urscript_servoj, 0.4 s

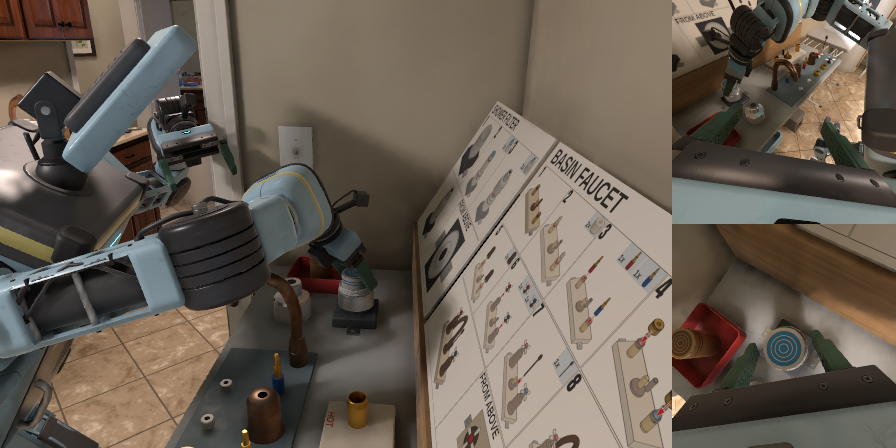R joints 138 11 -101 90 -99 61 52, 592 58 90, 46 27 -85, 52 -86 1, 74. L joints 70 73 14 144 -56 71 -4, 310 201 260, 34 -80 -50, -94 -31 -14, 110. Torso joints 351. Camera 469 -789 503, 10 94 -34, 99 -11 -2
servoj([2.4089, 0.1965, -1.7600, 1.5625, -1.7205, 1.0725, 0.9144]) # right
rq_move(84) # right
servoj([1.2177, 1.2713, 0.2361, 2.5077, -0.9696, 1.2316, -0.0709]) # left
rq_move(0) # left
set_torso([0.351])

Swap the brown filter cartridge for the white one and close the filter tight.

servoj([2.4628, 0.1499, -1.6900, 1.5022, -1.5372, 1.2269, 0.8003]) # right
rq_move(4) # right
servoj([1.2139, 1.2689, 0.2406, 2.5073, -0.9699, 1.2342, -0.0714]) # left
